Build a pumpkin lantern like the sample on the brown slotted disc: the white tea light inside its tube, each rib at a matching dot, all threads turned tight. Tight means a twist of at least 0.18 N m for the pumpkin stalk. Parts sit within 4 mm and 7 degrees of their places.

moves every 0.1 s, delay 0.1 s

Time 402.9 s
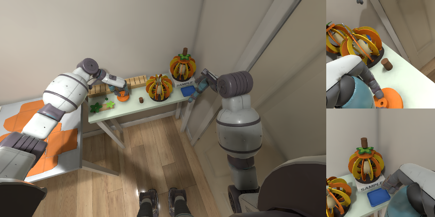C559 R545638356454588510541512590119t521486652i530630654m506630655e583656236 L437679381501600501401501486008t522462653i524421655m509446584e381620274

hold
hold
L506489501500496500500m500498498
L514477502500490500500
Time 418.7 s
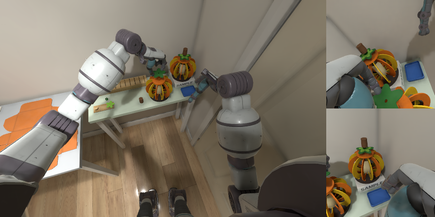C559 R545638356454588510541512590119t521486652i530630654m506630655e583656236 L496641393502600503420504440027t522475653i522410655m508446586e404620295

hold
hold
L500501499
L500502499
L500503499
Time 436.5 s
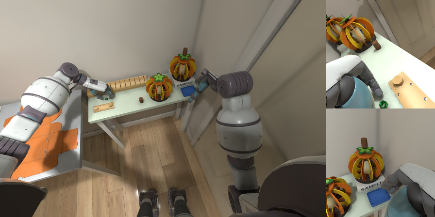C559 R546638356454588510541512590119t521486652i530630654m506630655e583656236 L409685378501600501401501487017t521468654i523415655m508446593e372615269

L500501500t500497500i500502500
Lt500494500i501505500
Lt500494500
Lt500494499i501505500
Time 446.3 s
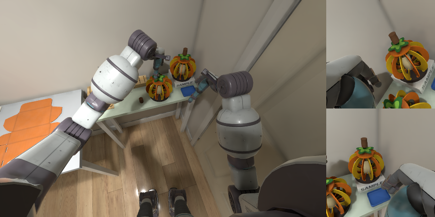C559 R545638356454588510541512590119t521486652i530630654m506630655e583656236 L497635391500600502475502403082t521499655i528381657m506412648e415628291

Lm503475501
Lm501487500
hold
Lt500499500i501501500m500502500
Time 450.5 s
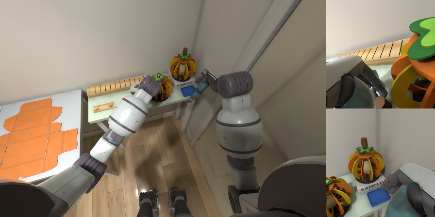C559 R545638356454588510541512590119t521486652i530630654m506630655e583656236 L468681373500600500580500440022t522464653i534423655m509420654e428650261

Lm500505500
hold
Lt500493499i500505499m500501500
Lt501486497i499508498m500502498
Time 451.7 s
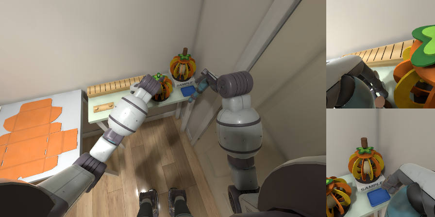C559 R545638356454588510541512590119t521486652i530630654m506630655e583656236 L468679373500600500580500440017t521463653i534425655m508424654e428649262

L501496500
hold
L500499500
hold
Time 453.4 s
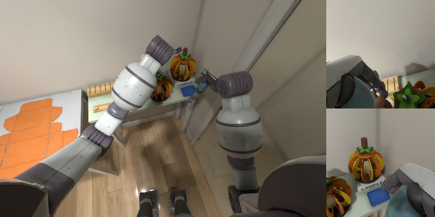C559 R545638356454588510541512590119t521486652i530630654m506630655e583656236 L490636385500600500557500418017t521463653i534425655m509425654e436636289

L518494513500505499500
L510502507t503486497i498510497
L504506503t503485496m500505498
L501505501
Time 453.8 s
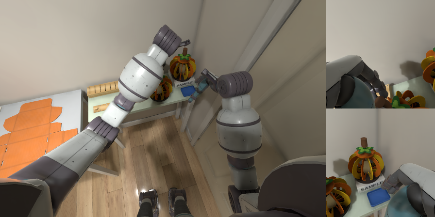C559 R545638356454588510541512590119t521486652i530630654m506630655e583656236 L497632390500600499551499414017t521463653i534425655m509425654e441633294

L500503500
hold
L500502500
hold
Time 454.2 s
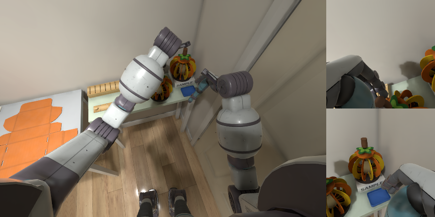C559 R545638356454588510541512590119t521486652i530630654m506630655e583656236 L498634390500600499551499414017t522463653i534425655m509425654e441633293

L500501500500501500500
hold
hold
hold
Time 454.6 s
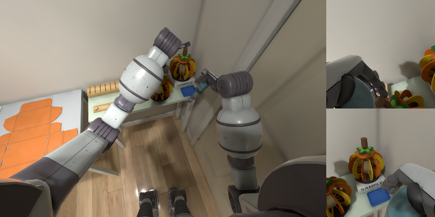C559 R545638356454588510541512590119t521486652i530630654m506630655e583656236 L498634390500600500550500414017t522463653i534425655m509425654e441633293

L499502500
L499504500
L499505500
L500504500
L500504500
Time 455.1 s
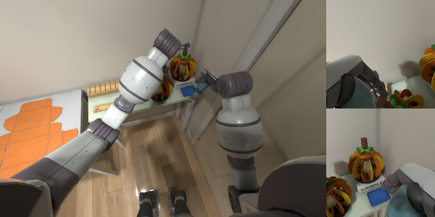C559 R545638356454588510541512590119t521486652i530630654m506630655e583656236 L498635390500600499550499414017t522463653i534425655m509425654e441634293

L500505500
L500506499
L500506499t502483496i498512496m500506498
L500502500
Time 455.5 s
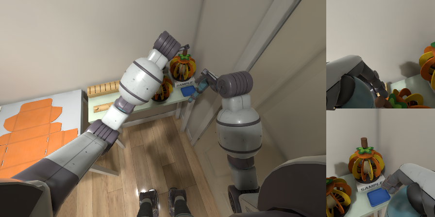C559 R545638356454588510541512590119t521486652i530630654m506630655e583656236 L498637390500600499550499414017t522463653i534425655m509425654e440634292

Lt502483495
Lt502482495
hold
L500501500500501500500
L501503500500504500500
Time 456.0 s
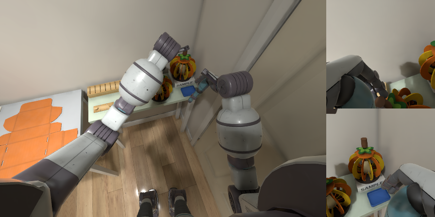C559 R545638356454588510541512590119t521486652i530630654m506630655e583656236 L498638390500600500550500414017t522463653i534425655m509425654e440635291

L501505500500511501500e485499498
L501505500500523500500e467496499
L500505500500534500500e453492498
L499506500499543499500e448490496
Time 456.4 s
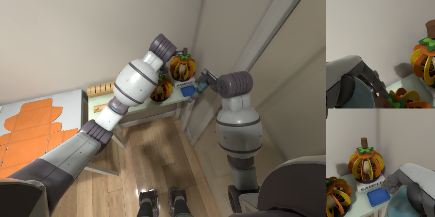C559 R545638356454588510541512590119t521486652i530630654m506630655e583656236 L498638391499600501529501404017t521463653i534426655m509425654e434634292

L499505500499549499500
L499505500499551499500
L499505501499551499500
L499505501499551498500
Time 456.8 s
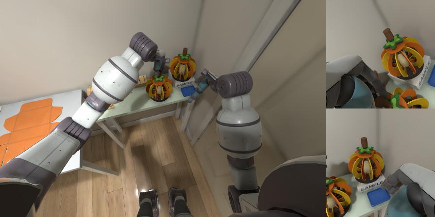C559 R546638356454588510541512590119t521486652i530630654m506630655e583656236 L498638391498600501462500408017t521463653i534426655m509425654e414628292

L499505501499550498500
L499505501499550498500
L499505501499548499500
L499505502499541499500
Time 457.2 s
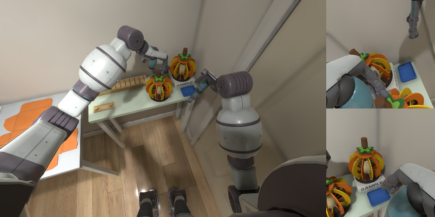C559 R546638356454588510541512590119t521486652i530630654m506630655e583656236 L498639391499600502410500456017t521463653i534426655m509425654e404618298

L500504502499531499500t502488497i498508498m500504499
L500504502499519500500t500497500i500502500m500501500
L499504501499509500500t499500500i500499500m500499500
L499504501t499500500
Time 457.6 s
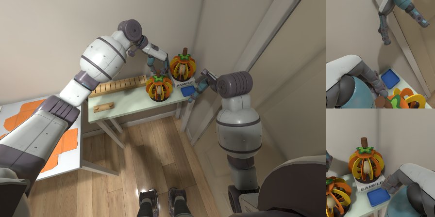C559 R545638356454588510541512590119t521486652i530630654m506630655e583656236 L498639391500600502400500493018t522464654i534425655m509425654e407611305

L499502501499501500500t499500500m500498500
Lt500501500i500500499
Lt500504499i500497499m500496500
Lt500506499i499492499m500494500
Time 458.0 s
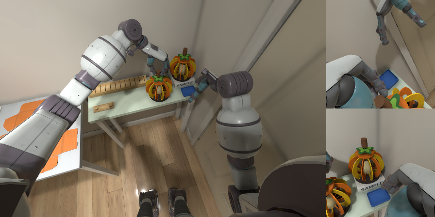C559 R545638356454588510541511590119t521486652i530630654m506630655e583656236 L498639391500600501400500494022t521465654i535423655m509423654e407611305

Lt500504500i499491500
Lt500501500i499495500m500496500
Lt500498500i500499500
Lt500498500i500502500
L500500499500495500500
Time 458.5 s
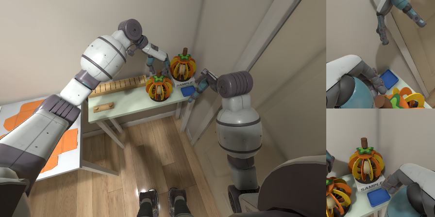C559 R545638356454588510541512590119t521486652i530630654m506630655e583656236 L498639391500600501400500494033t521469653i534415654m509417654e407611305

L500498499500481500500
L499498498500467500500
L499498498501458500500e491521476
L500500498501453500500
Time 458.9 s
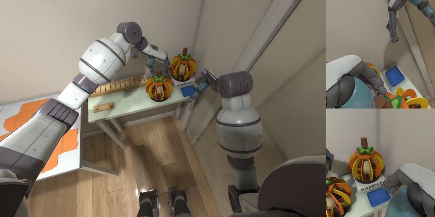C559 R545638356454588510541512590119t521486652i530630654m506630655e583656236 L497638391500600500405500470031t521468653i534417654m509416654e404613301

L501500499501451500500
L502500500501451500500
L502500500501451501500
L501501499501451501500
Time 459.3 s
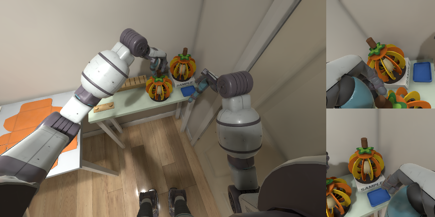C559 R546638356454588510541511590119t521486652i530630654m506630655e583656236 L497638390500600500445500416031t521468653i534417654m509416654e407623293

L501500500501451501500
L501500500501454501500t500497500i500502500m500502500
L502500500501461502500t500495500i500504500m500504500e536506508
L501500499500472502500i500504500e518494513
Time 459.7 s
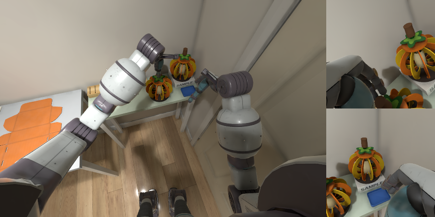C559 R545638356454588510541512590119t521486652i530630654m506630655e583656236 L497638390501600500511500401030t521467653i534417654m509417654e422631292

L500500500500485502500t500496500i500504500m500504500
Lt500496500i500504500m500504500
Lt500501500i500504500m500504500
Lt500501500i500504500m500504500
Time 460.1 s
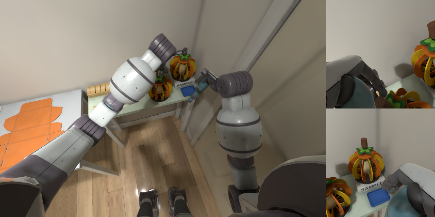C559 R545638356454588510541512590119t521486652i530630654m506630655e583656236 L498638390500600501537501407021t521463653i534422654m509422654e427630295

L500501500500502500500t500493498i499502499m500501499
L500504500500505500500t501485496i499504498m500503498
L500505499500512500500t502479494i499507497m500506497
L499504500500523500500e472495496
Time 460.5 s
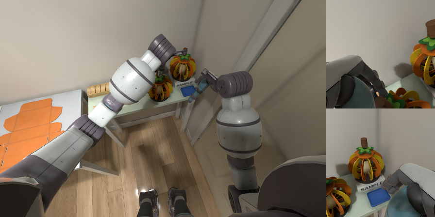C559 R545638356454588510541512590119t521486652i530630654m506630655e583656236 L498639390499600501533501406019t522463653i533423654m509423654e426630294

L499505501499535500500i499508498e461490496
L499504501499543500500t502483495e457486496
L499504501499547499500e457483498
L499504501499549499500
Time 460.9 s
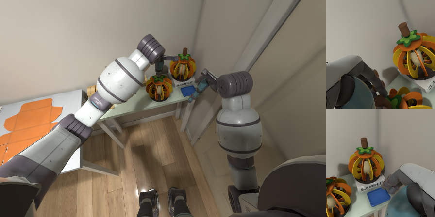C559 R546638356454588510541512590119t521486652i530630654m506630655e583656236 L498639391498600501489501401017t522461653i534423654m509423653e413625294

L499504501499549498500
L499504501499549498500
L499504501499549499500
L500504502499549499500
